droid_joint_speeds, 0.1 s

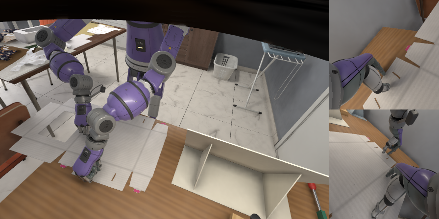R joints 60 43 -79 104 22 -50 59, 452 -92 10, -2 7 -100, 95 32 1, 73, tips 15 -14 122, 15 105 124, 6 43 75, -10 40 66. L joints 78 2 -72 34 48 -47 12, 631 22 19, -9 14 -99, -91 39 14, 15, tips 15 -27 124, 15 -70 126, 6 -44 74, -10 -40 66. Torso joints 493. Base. Camera 874 281 607, -75 -10 -66, -21 97 10

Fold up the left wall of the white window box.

[0.00, 0.00, 0.00, 0.00, 0.00, 0.00, 0.00, 0.39, -0.001, 0.012, -0.002, 0.000, 0.000, 0.000, 0.000, 0.000, 0.000, 0.000, 0.000, 0.000, 0.01, 0.16, -0.02, 0.39, -0.08, -0.18, 0.20, 0.86, 0.000, 0.000, 0.000, 0.000, 0.000, 0.000, 0.000, 0.000, 0.000, 0.000, 0.000, 0.000, 0.000, 0.000, 0.000, 0.00]
